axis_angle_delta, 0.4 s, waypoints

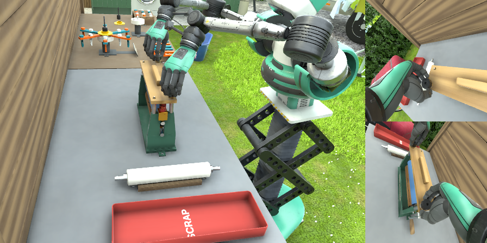R 553 -146 237, 1 -1 -100, 58 82 0, 31, tips 14 25 124, 21 71 125, 4 72 125, -12 66 122, -28 68 109. L 559 149 240, 0 0 -100, -72 -69 0, 33, tips 12 -24 124, 21 -72 126, 3 -72 125, -12 -67 122, -28 -69 109. Base. Camera 741 958 664, -23 -80 -55, -97 22 8

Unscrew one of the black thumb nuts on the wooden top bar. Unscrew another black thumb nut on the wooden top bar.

right position: 0.1 0.3 0.0; rotation: 0.02 -0.01 -1.00 48.1; gripper: 3.3; thumb: 0.1 -0.2 0.0; index: 0.0 0.0 0.1; middle: 0.0 -0.1 0.0; ring: 0.0 0.6 0.0; little: 0.0 0.6 0.0
left position: -0.2 0.1 0.0; rotation: 0.00 0.00 -1.00 48.3; gripper: 3.4; thumb: 0.3 0.2 0.1; index: 0.0 -0.1 0.0; middle: 0.1 0.1 0.0; ring: 0.0 -0.5 0.0; little: 0.0 -0.5 0.0
base: 0.0 0.0 0.0
